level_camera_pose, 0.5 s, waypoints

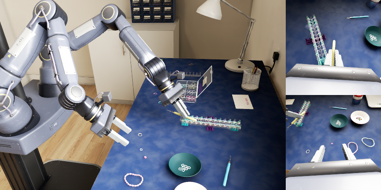R -94 551 672, 71 71 -7, -9 -1 -100, 56. L 133 591 837, 51 77 -40, -61 0 -79, 7. Camera 662, -3 50 86, 100 6 0
R476638418571571493491499400056 L533648459551577460439500421007

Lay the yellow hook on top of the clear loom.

R477638418 L543649468562577483473500404005
